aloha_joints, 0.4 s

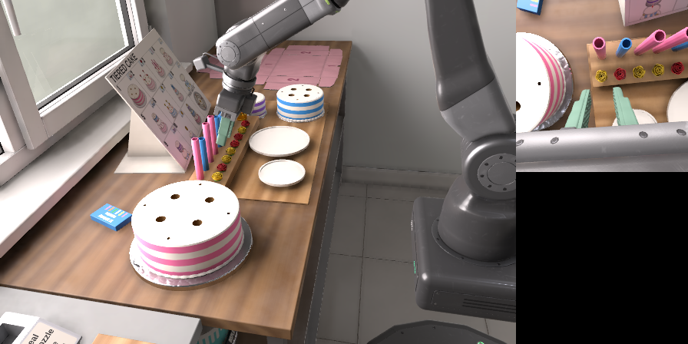R joints 5 32 89 3 41 -7, 590 -105 151, 32 1 -95, 0 -100 -1, 30. Torso joints 404. Base. Camera 282 734 612, 23 -81 -53, -97 -24 -6
[0.090, 0.560, 1.555, 0.057, 0.708, -0.129, 0.27, 0.404, 0.000, 0.000, 0.000]

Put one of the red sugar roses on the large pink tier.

[0.157, 0.674, 1.508, 0.092, 0.623, -0.226, 0.27, 0.405, 0.000, 0.000, 0.000]
